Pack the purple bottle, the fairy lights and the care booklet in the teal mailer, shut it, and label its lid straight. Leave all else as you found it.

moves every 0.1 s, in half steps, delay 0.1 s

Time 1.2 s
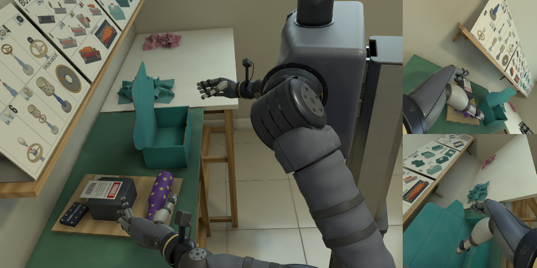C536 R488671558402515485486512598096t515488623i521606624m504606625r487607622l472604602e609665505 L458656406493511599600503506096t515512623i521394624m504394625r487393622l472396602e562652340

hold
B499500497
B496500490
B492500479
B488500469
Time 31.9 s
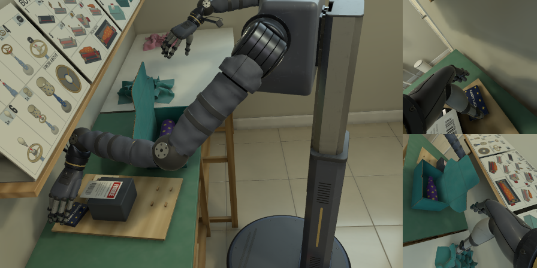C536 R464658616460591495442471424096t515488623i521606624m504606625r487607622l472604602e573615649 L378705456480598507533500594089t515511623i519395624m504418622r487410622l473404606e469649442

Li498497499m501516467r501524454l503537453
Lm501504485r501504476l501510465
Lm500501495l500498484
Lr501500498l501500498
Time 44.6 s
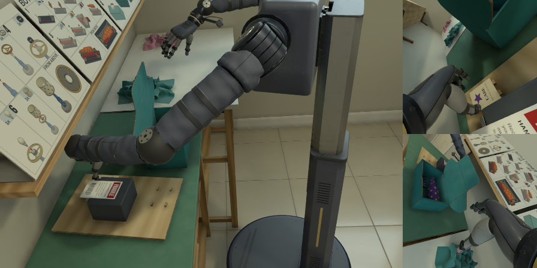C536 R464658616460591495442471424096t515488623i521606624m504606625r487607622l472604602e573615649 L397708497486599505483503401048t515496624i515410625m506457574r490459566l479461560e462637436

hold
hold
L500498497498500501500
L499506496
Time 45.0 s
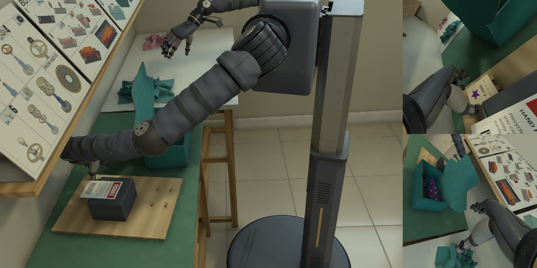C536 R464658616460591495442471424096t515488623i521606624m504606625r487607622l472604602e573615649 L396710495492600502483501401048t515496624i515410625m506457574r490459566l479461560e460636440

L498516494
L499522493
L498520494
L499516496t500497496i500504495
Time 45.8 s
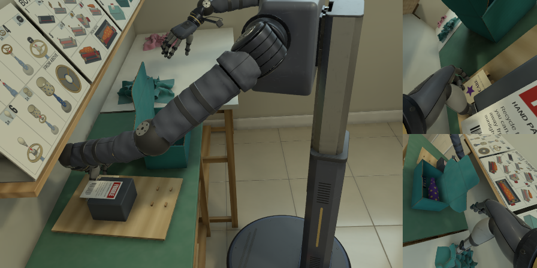C536 R464658616460591495442471424096t515488623i521606624m504606625r487607622l472604602e573615649 L396715494491600501483500401040t515491622i515416624m506457574r490459565l479461559e460638444

L500500500t500493501i501507499m500500498r500500498l500500498
Lt501483498i502516497m501500497l500500497
L500502500t501484496m501500497r500500497
L500502500m500500497r500500497l501499497
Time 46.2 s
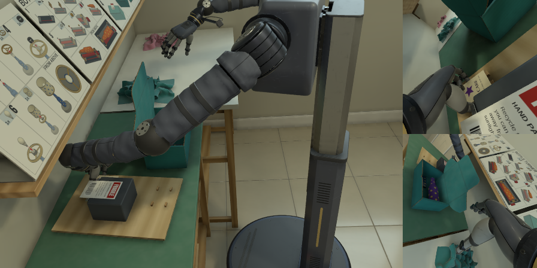C536 R464658616460591495442471424096t515488623i521606624m504606625r487607622l472604602e573615649 L396715494491600501483500401028t516484622i516424621m506456572r490460564l479461557e460638444

Lt500495498m500500497
Lm500500497r500500497l501499498
Lm500500497r500499497l500500498
L500500500m500500497l500500498
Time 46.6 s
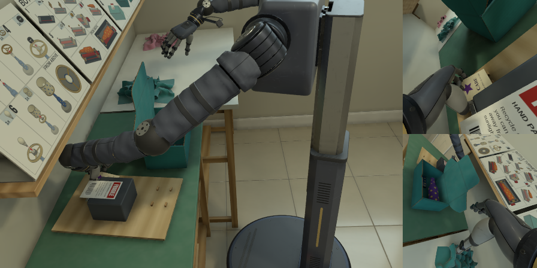C536 R464658616460591495442471424096t515488623i521606624m504606625r487607622l472604602e573615649 L396715494491600501483500401023t516480620i516427619m506456568r490460561l479460554e460638444

Lm500500497r500499497l500500498
L500500500m500500497l500499498
Lm500499498r500499498
Ll500499499
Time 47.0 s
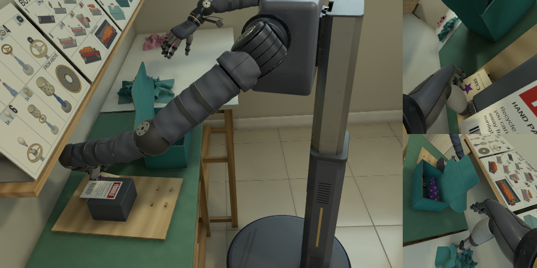C536 R464658616460591495442471424096t515488623i521606624m504606625r487607622l472604602e573615649 L396716494491600501483500401023t516480620i517427619m506456564r490459557l479460552e460638444

Lm500499499r499498499
hold
Lt499496500i500504499r500499500
Lt499499500i500501500r500501500
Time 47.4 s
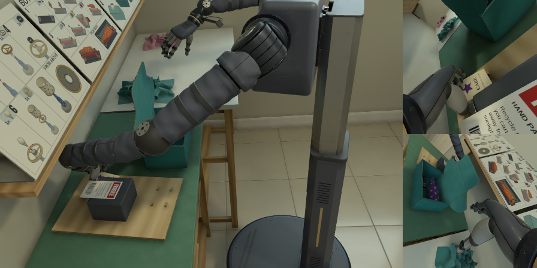C536 R464658616460591495442471424096t515488623i521606624m504606625r487607622l472604602e573615649 L396715494491600501483500401023t516479620i516427619m506455563r490457556l478458551e460638444

Lt500501500i500500501m500500501
Lt500502501i500499505r500501500
Lt500503501i500499506
Lt500503501i500498505
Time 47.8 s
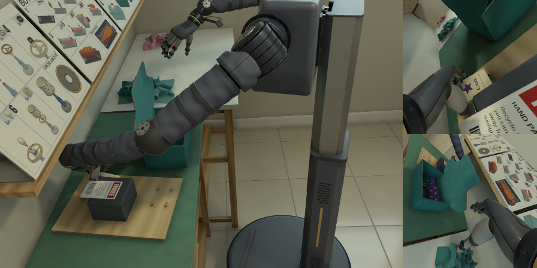C536 R464658616460591495442471424096t515488623i521606624m504606625r487607622l472604602e573615649 L396715494491600501483500401026t516481621i516425622m506455563r490458556l478458551e460638444

Lt500507502i499490503m500501502r500500502l500501501
Lt500507502i499488502
Li499487501l500500501
Lt501500500i500489500m500500501l501500501
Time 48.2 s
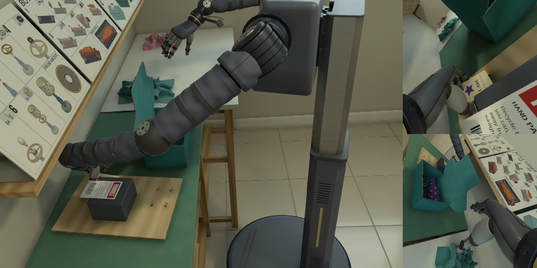C536 R464658616460591495442470424096t515488623i521606624m504606625r487607622l472604602e573615649 L396715493491600502483500401034t515489623i516423627m506456565r490459558l478459552e460638444

Lt500498500i500491500
hold
Lt500498500
Li501499499
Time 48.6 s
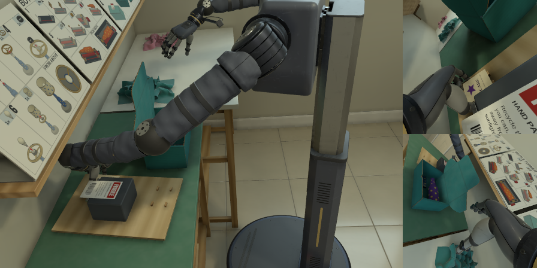C536 R464658616460591495442471424096t515488623i521606624m504606625r487607622l472604602e573615649 L396715494491600502483501401039t515489623i515413627m506456566r490458558l479459552e460638444

L501504502i501500499
Li501501499
L502502499i501502500
L502500499i501502500
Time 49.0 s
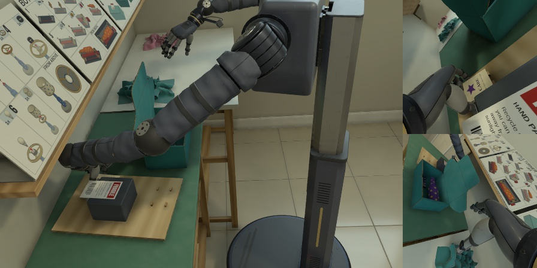C536 R464658616460591495442471424096t515488623i521606624m504606625r487607622l472604602e573615649 L396715494491600502483501401038t516488623i515413626m506456566r490458558l479459552e460638444

L502498499i501503500
L500498497i501503500
L499496498i500503500
Lt500499499i500503500
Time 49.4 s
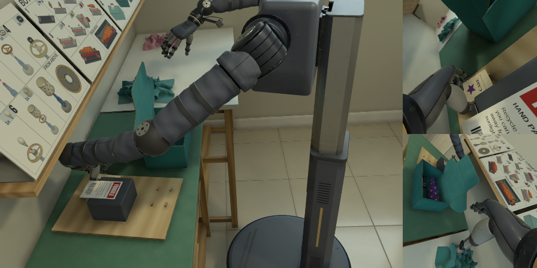C536 R464658616460591495442471424096t515488623i521606624m504606625r487607622l472604602e573615649 L396715494491600501483500401037t516488623i517415626m506456566r490458558l479459552e460638443

L500494500
L500492500
L500492500t500498500
Li499503501
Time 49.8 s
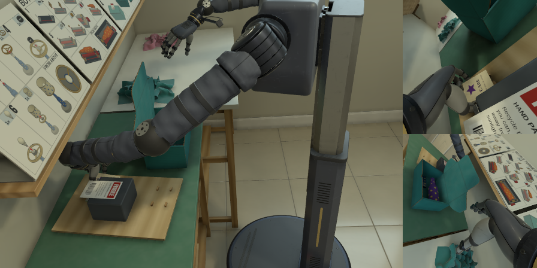C536 R464658616460591495442471424096t515488623i521606624m504606625r487607622l472604602e573615649 L396713494491600501483500401037t516488622i516417626m506456566r490458558l479459552e460637442

hold
hold
Lt500497500
hold
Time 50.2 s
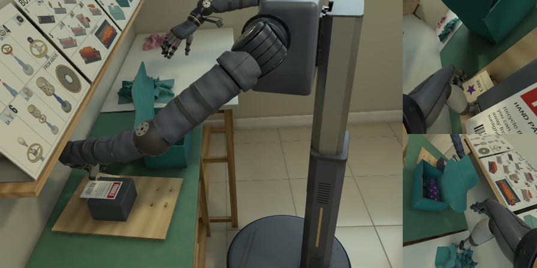C536 R464658616460591495442471424096t515488623i521606624m504606625r487607622l472604602e573615649 L396713494491600501483500401036t515488623i515417627m506456566r490458558l479459552e460637442

Lt500500501i500499500
Lt500505502i500493500m500500501r500501501
Lt500514502i500486499m500501504r500500502l500500502
Lt500520500i500482497m500500506r500500502l500502502
Lt500518498i500485496m500500506r500501506l500501505
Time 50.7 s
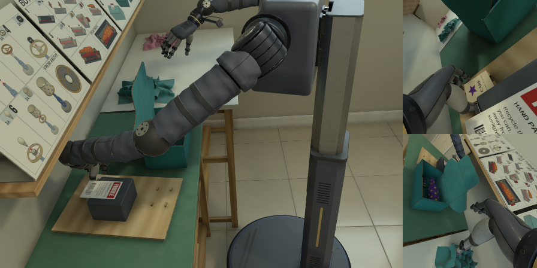C536 R464658616460591495442471424096t515488623i521606624m504606625r487607622l472604602e573615649 L396713494491600501483500401047t515495625i515409627m506456567r490459559l479459553e460637442

Li500492498m500500504r500501505
Lr500501505
Lm500500501r500500502l500500502
hold
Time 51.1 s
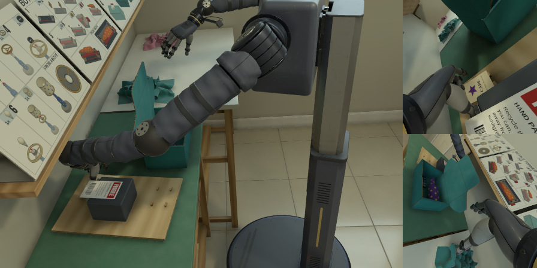C536 R464658616460591495442471424096t515488623i521606624m504606625r487607622l472604602e573615649 L396713494491600501483500401071t515512623i515394624m506457574r490460565l478461558e460637442

L502500499500502500500t500486502i500508502l501500501
L504500499500504500500t500483502i500511502
L504500499500506500500t500485501i500512501
L504500499500506500500t500490500i500511500
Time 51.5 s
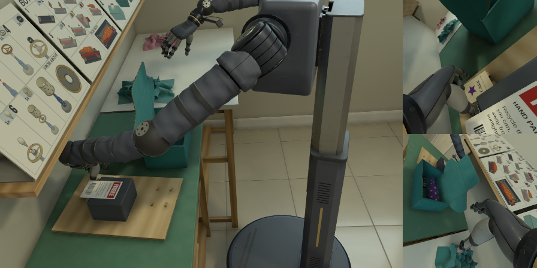C536 R464658616460591495442471424096t515488623i521606624m504606625r487607622l472604602e573615649 L396713494491600502481500402052t515498625i515404626m506457574r490460566l479461559e460637442

L503500500500506500500t500489499i500510499
L504500502500506500500t500495500i500510500
L504502502500506500500t500496500i500505500
Lt500499500i500502500
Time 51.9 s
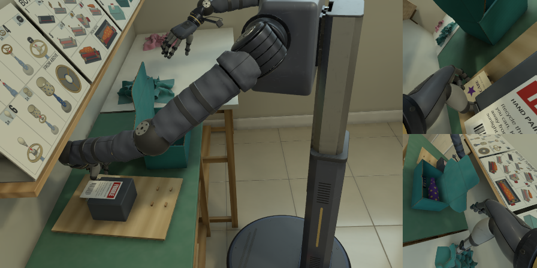C536 R464658616460591495442471424096t515488623i521606624m504606625r487607622l472604602e573615649 L397713494491600502477500403037t515489625i515416625m506457574r490460566l479461559e460637443

Lt500492500i500505500m500500499r500500499l500500499
Lt500487499i500510499m500500497r500500497l500500497
Lt501486498i501512499
Li501514499m500500497r500500497l501500497
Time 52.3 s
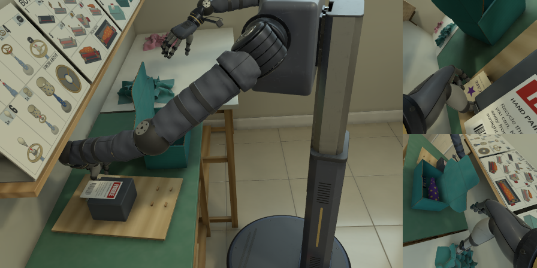C536 R464658616460591495442471424096t515488623i521606624m504606625r487607622l472604602e573615649 L397713494491600502476500403035t515487625i515417625m506456572r490460564l479460557e460637443

Lt501487498m500500497r500500497
Lm500500497r500500497l500499498
Lm500500497r500500497l500500498
hold
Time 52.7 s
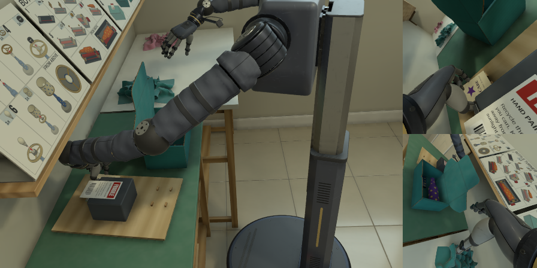C536 R464658616460591495442471424096t515488623i521606624m504606625r487607622l472604602e573615649 L397713494491600502476500403035t515487624i515417625m506456568r490460561l479460554e460637443

Lm500500497r500499497l500499498
hold
Lm500500497l500499498
Lm500499498r499499499l500499499
hold
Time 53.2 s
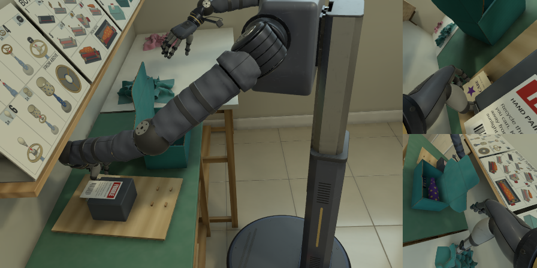C536 R464658616460591495442471424096t515488623i521606624m504606625r487607622l472604602e573615649 L397713494491600502476500403035t515487624i515417625m506456564r491459557l479459552e460637443

L500496500
L501488502m500499499r500499499e497490490
L506480508505498503500
L517474517514498512500
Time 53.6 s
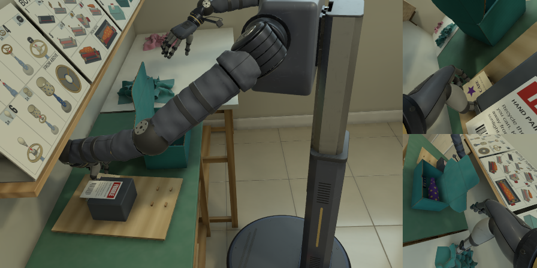C536 R464658616460591495442471424096t515488623i521606624m504606625r487607622l472604602e573615649 L397712494491600502476500403036t515487624i515418625m506455563r490458556l478458551e459637442

L531468519523498520500t500504501i500497500m500502512r500502510l501503508
L538456516527496524500
L533458507523496520500
L517476502513498510500
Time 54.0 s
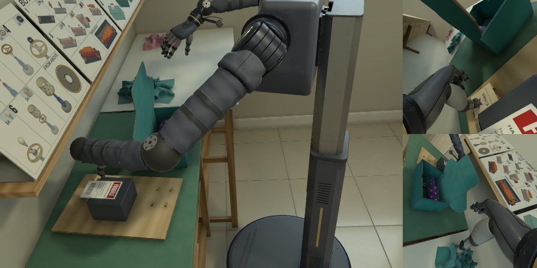C536 R464658616460591495442470424096t515488623i521606624m504606625r487607622l472604602e573615649 L403704498477596518477512403029t516484624i515422625m506457573r490460565l479461558e467638428

hold
hold
hold
L502500499
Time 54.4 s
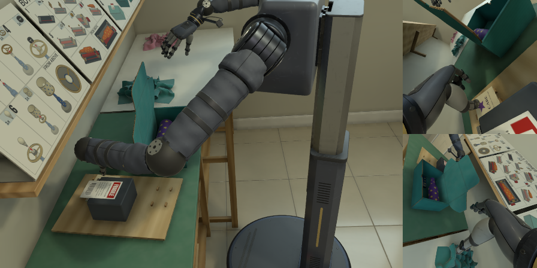C536 R464658616460591495442470424096t515488623i521606624m504606625r487607622l472604602e573615649 L404702499474594521477515404031t515485625i515421625m506457574r490460566l479461559e470638423

hold
hold
hold
hold
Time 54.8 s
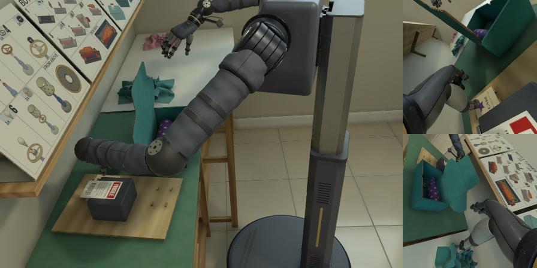C536 R464658616460591495442471424096t515488623i521606624m504606625r487607622l472604602e573615649 L404702499474594521477515404031t515485625i515421625m506457574r490460566l479461559e470638423

Lt499504500i499494501
Lt499513501i499485501
Lt500519500i500482500
Lt501520498i501484498
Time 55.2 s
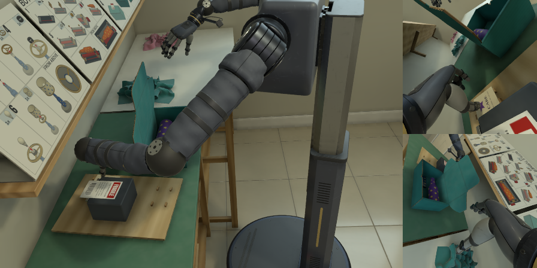C536 R464658616460591495442471424096t515488623i521606624m504606625r487607622l472604602e573615649 L404702499474594521477515404046t515494625i514410626m506457575r490460566l479461559e470638423

Lt501514498
Lt500508498i500493498
Li500496499
hold
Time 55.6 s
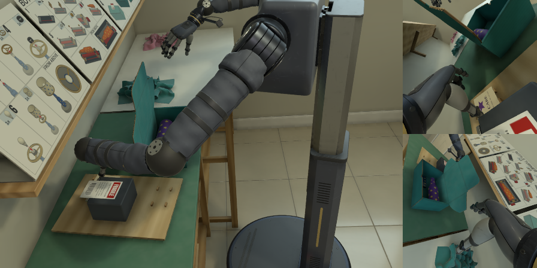C536 R464658616460591495442471424096t515488623i521606624m504606625r487607622l472604602e573615649 L404702499474594521477515404071t515512623i515396624m506457575r490460566l479461559e470638423

Li500499500
hold
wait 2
L494506502t500491502i500505502
L489514506t500485502i500511502
